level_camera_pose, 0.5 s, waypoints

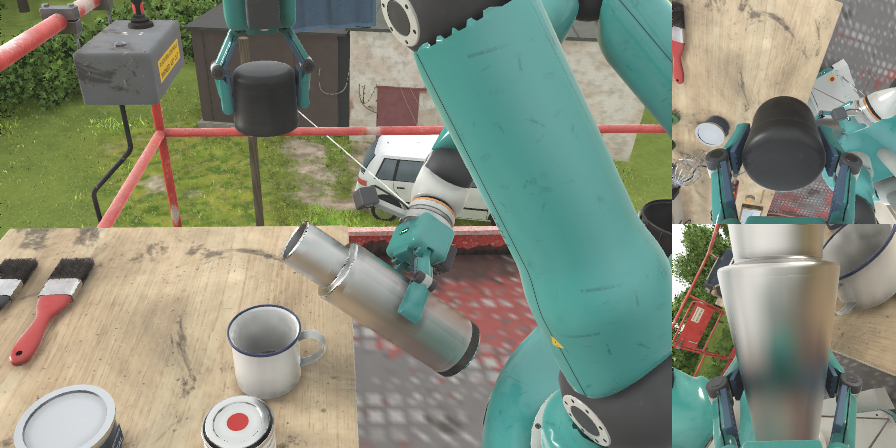R 62 468 523, -39 40 -83, -47 69 56, 72. L -82 242 636, 0 100 0, 97 0 22, 72. Camera 562, 0 54 84, 100 1 0
R515617381461540417453569556072 L480560409500600500597500522072

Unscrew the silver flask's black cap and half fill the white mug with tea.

R515620378477544413459576550063 L480560409500600500597500522063
